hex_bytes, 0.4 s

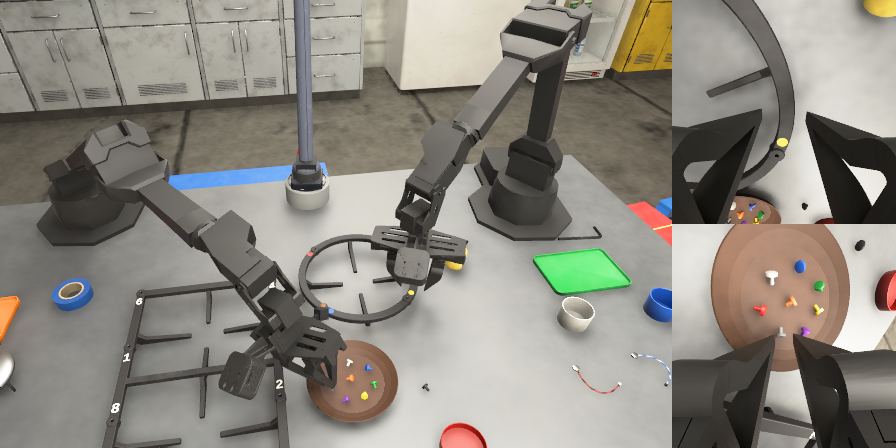R -16 592 368, 41 90 -17, 72 -43 -54, 17. L 136 587 557, 2 100 -2, 96 -2 -27, 40. Camera 620, 0 63 78, 100 0 0

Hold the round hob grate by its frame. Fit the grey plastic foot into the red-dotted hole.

8027D1855812806808BEE7FC7FA86C7FE7F980564C
